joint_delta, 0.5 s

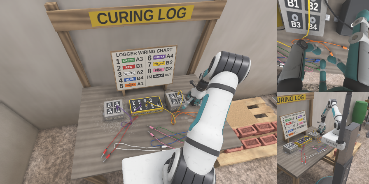R joints 37 51 89 0 40 100, 532 -352 155, 0 0 -100, -73 -68 0, 26, tips 0 -21 133, 111 -36 131, 13 17 133, -12 16 132, -110 -35 132. Torso joints 884. Base. Camera 19 171 976, 63 -11 -76, -18 -98 0

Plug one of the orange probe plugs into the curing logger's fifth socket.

R592589356496555808501t500500500i503499497m500500500r500500500l497499497 B500500500
